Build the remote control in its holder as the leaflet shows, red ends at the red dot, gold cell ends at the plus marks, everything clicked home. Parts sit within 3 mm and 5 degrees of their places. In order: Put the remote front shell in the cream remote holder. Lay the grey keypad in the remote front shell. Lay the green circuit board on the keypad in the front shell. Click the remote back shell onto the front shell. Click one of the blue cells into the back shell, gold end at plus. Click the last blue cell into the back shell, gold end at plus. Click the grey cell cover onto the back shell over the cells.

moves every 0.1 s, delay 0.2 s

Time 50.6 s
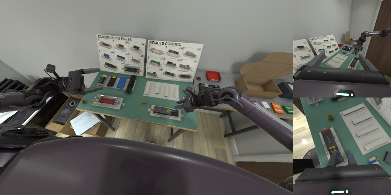C557 R553643326452582531555501584030e626577243 L447586331594507533533503406110e378524250

R518499510500526500500
R518499510501526500500
R518500510500526500500
R518499509500526500500
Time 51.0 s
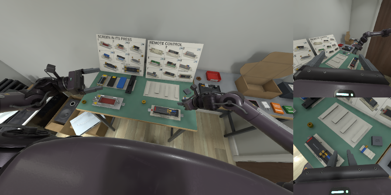C557 R561643331468582547583500556030e627577238 L447586331594507533533503406110e377524250

R518499509500525500500
R518499508500525500500
R517500507500526499500
R515500507500525499500
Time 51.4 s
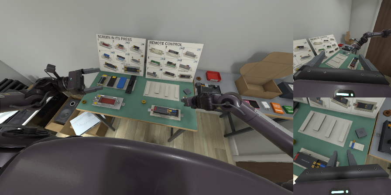C557 R569643335488582556598501520030e626579238 L447586331594507533533503406110e377524250

R513502507501520500500
R512505508501514500500
R509510509500507500500
R506512510
